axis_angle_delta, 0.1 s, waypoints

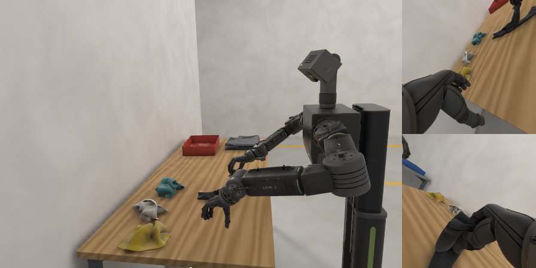R 462 -195 126, 40 39 -83, 77 35 53, 1, tips 13 36 102, 18 50 105, 3 50 105, -11 45 102, -23 47 92. L 459 354 162, 7 -5 -100, -82 57 -8, 66, tips 12 0 104, 18 -78 105, 4 -79 105, -11 -79 102, -23 -80 90. Base. Camera 302 1256 676, 21 -95 -22, -98 -20 -6

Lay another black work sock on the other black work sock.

right position: -1.5 -1.0 -1.3; rotation: 0.07 -0.47 0.88 3.9; gripper: 0.0; thumb: 0.1 0.8 -0.3; index: -0.1 -0.6 -0.2; middle: 0.0 -0.3 -0.2; ring: 0.0 0.1 0.0
left position: -0.1 0.0 -0.1; gripper: 6.6; thumb: 0.0 0.0 0.0; index: 0.0 0.0 0.0; middle: 0.0 0.0 0.0; ring: 0.0 0.0 0.0; little: 0.0 0.0 0.0
base: 0.0 -0.1 0.0
